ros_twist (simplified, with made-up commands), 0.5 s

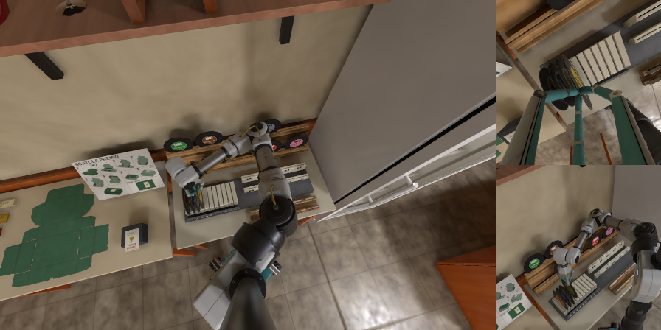R 456 -126 234, -2 -2 -100, -100 7 2, 0, tips 0 -3 199, 6 4 199, -4 3 199. Base. Head -49 64. Camera 16 -54 1270, 28 -32 -90, -75 -66 0

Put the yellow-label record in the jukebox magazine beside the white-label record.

twist: {linear: {x: -0.001, y: -0.001, z: -0.072}, angular: {x: 0.00, y: 0.00, z: 0.00}}
gripper: {position: 0.026}
thumb: {thumb_x: 0.000, thumb_y: 0.000, thumb_z: 0.000}
index: {index_x: 0.000, index_y: 0.000, index_z: 0.000}
middle: {middle_x: 0.000, middle_y: 0.000, middle_z: 0.000}
cmd_vel: {linear: {x: 0.000, y: 0.000}, angular: {z: 0.000}}
head: {pan: 0.00, tilt: 0.00}
